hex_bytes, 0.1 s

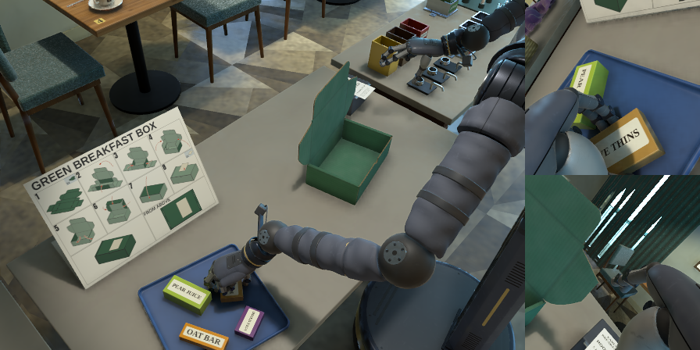R 411 842 1239, -47 88 8, -87 -48 14, 96, tips 16 -12 123, 24 105 124, 7 106 125, -10 40 66, -21 39 60. L -78 1051 639, 0 100 0, 99 0 11, 56, tips 15 -10 125, 24 -80 125, 6 -81 126, -10 -40 66, -21 -40 59. Base. Camera 1071, 0 72 69, 100 0 0

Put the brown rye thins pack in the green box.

800800800800800800000800800800800800800800800800800800800800800800800800800800800800833800800800800800800800827800800800800800800800800800800
